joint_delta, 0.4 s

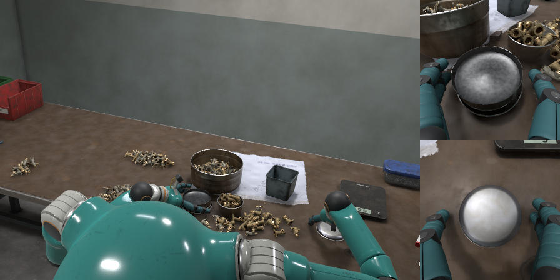R joints 48 72 -8 108 -129 73 -58, 612 -394 22, 61 -4 -79, 2 -100 7, 125, tips 0 -72 145, 12 71 147, -12 70 147. L joints 46 35 -14 127 -150 60 -84, 566 80 33, 73 -53 -43, -62 -78 -9, 121, tips 0 69 146, 12 -69 147, -12 -68 147. Torso joints 325. Camera -608 -318 896, 85 26 -45, 32 -95 5

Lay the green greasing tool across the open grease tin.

R515513521512524532498479t500513501i500489500m500489500 L489519520540517523511501t500501500i500500500m500499500 T499
